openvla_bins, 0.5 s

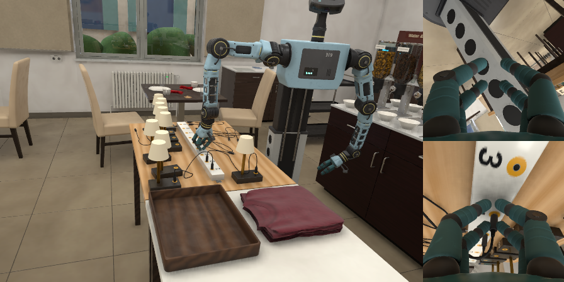R -60 26 1626, -23 76 61, -83 17 -53, 4, tips 18 -10 131, 19 10 131, -19 11 131, -19 -11 131. L 685 184 1889, -82 54 20, -39 -26 -88, 17, tips 19 17 131, 19 -17 131, -19 -16 131, -19 17 131. Base. Camera 1465, 7 -93 -36

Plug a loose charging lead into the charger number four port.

127 127 128 128 128 128 8 128 128 128 128 128 128 128 127 128 128 129 127 128 128 128 128 128 128 40 128 128 128 128 128 128 128 128 128 128 128 128 128 128 128
